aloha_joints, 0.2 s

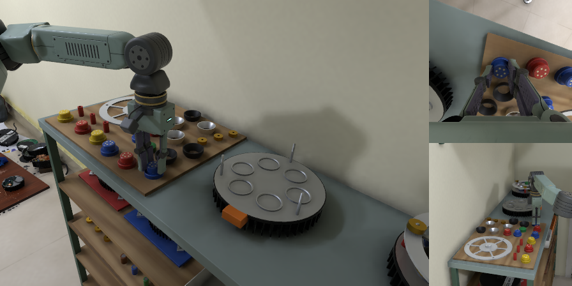R joints -65 101 77 132 73 93 97, 570 -15 41, 0 0 -100, -26 97 0, 29. Torso joints 618. Base. Camera 208 -468 433, 68 53 -50, 64 -76 7
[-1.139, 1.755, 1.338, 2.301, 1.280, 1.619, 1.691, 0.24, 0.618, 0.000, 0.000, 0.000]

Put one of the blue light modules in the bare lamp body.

[-1.139, 1.755, 1.338, 2.301, 1.280, 1.619, 1.691, 0.20, 0.618, 0.000, 0.000, 0.000]
